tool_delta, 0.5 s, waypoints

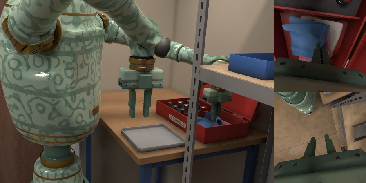R 17 259 775, -1 100 0, 96 1 29, 28. L 335 393 1154, -1 100 0, 95 1 31, 4. Base. Camera 449, 1 25 97, 100 -5 0

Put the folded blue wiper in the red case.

R500500500 L501510509500500500503 B500500500
